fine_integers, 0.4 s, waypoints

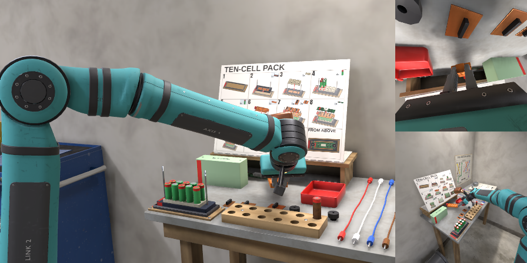R 734 117 51, 32 66 -68, -90 44 1, 17. Base. Camera 140 -806 412, 36 91 -19, 92 -38 -7
73402,11686,5105,-12668,20278,5567,1690,0,0,0

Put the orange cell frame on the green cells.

73336,11687,17903,-13128,20174,5586,972,20,-11,-1
